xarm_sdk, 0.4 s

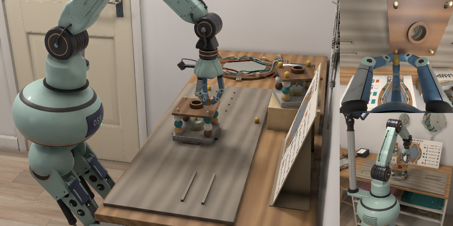R 496 -57 951, 0 0 -100, 51 86 0, 12, tips 0 -14 145, 11 7 146, -13 7 146. Base. Camera 832 -1617 1640, -26 87 -42, 96 27 -3
arm.set_servo_cartesian([495.6, -56.7, 951.0, -179.8, -0.2, 149.6])
arm.set_gripper_position(72)
arm.move_thumb(0.0, -13.8, 145.5)
arm.move_index(11.3, 6.7, 145.7)
arm.move_middle(-13.4, 7.3, 145.6)
base.move(0.0, 0.0, 0.0)

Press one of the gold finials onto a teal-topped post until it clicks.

arm.set_servo_cartesian([494.0, -56.4, 938.9, -179.8, -0.3, 149.6])
arm.set_gripper_position(80)
arm.move_thumb(0.0, 8.2, 132.4)
arm.move_index(-16.6, -9.3, 123.8)
arm.move_middle(15.6, -8.6, 123.6)
